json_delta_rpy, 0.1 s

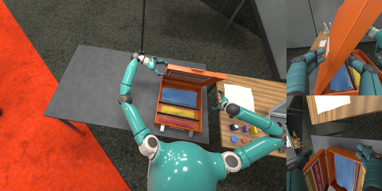R 526 -210 162, 64 -1 -77, -77 0 -64, 115, tips 0 -67 145, 12 66 147, -12 65 146. L 608 204 300, -7 -97 -22, -99 9 -8, 48, tips 0 34 146, 12 -32 147, -12 -32 146. Base. Camera -53 285 1124, 46 5 -89, 19 -98 5

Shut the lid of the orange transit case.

{"left": {"position": {"x": -5.6, "y": -0.5, "z": -1.6}, "rotation": {"roll": 0.9, "pitch": -0.6, "yaw": -0.2}, "grip": 0.41}}
